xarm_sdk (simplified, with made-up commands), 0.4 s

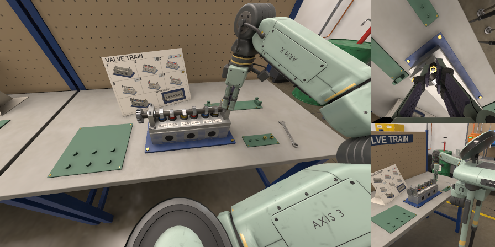R 607 -226 177, 0 -1 -100, -80 60 0, 11. Base. Head -7 45. Camera 237 -10 459, 70 -9 -70, -12 -99 0
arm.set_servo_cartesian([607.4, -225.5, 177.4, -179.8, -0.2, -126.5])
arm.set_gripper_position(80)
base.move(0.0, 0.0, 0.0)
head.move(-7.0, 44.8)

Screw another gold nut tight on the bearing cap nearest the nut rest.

arm.set_servo_cartesian([607.4, -225.5, 176.4, -179.9, 0.0, -126.6])
arm.set_gripper_position(152)
base.move(-0.1, -0.1, 0.0)
head.move(-6.9, 44.7)
